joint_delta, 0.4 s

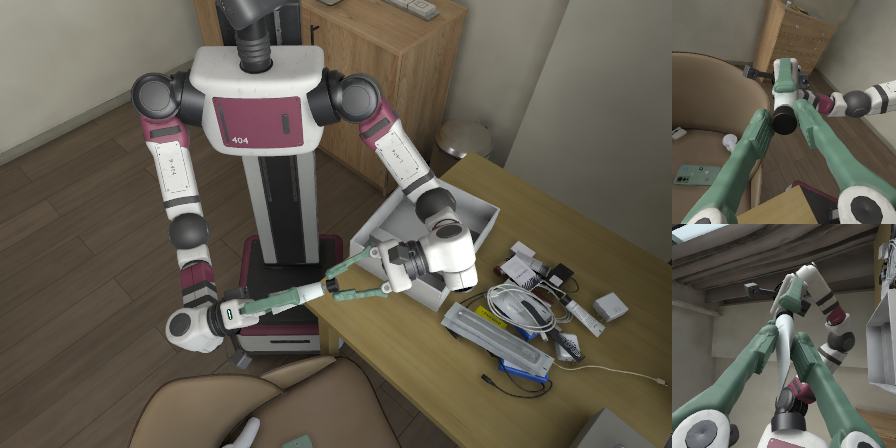R joints 45 -5 45 -70 84 -159, 495 84 242, -13 94 32, -48 22 -85, 14. L joints 32 40 83 -70 81 155, 484 162 268, 20 -95 -24, -76 -31 57, 22. Torso joints 666. Camera 910 155 983, -62 1 -79, 1 100 0

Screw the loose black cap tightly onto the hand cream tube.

R500500500500500500495 L502485505484497506490
